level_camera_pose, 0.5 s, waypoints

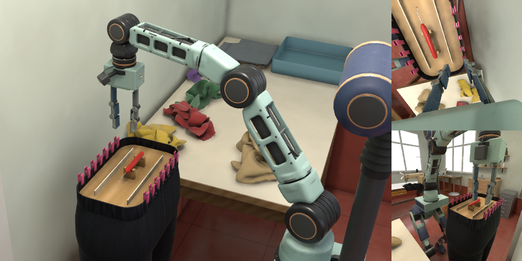R -156 792 1366, 0 100 0, -94 0 34, 42. Base. Camera 1868, 3 51 86, 100 -6 0
R461698591500600500406500534042 B500500500

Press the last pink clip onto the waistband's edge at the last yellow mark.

R476687586500600500406500533060
